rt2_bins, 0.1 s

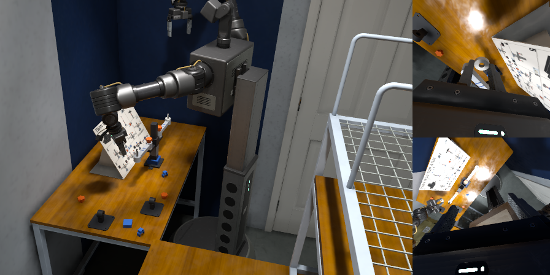R 329 -80 1481, 0 0 -100, -40 -92 0, 110. L 366 369 1000, -14 -21 -97, 83 -55 0, 31. Base. Camera -619 1626 2013, 35 -79 -50, -89 -44 7

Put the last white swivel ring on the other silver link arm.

0 128 128 128 128 128 128 0 116 120 137 127 127 126 255 128 128 128
